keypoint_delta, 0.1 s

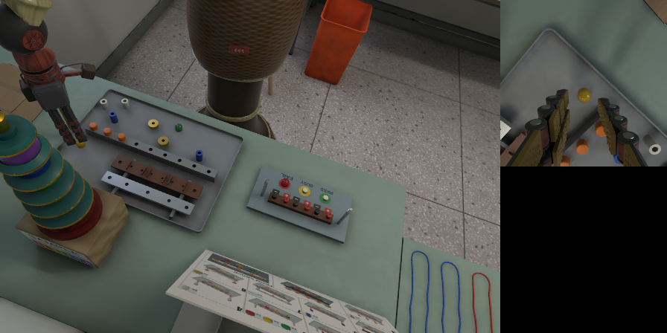R -341 672 490, 0 100 0, -44 0 90, 36. Base. Camera 743, 11 84 53, 99 -13 0

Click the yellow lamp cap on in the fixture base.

R500506500 B500500500
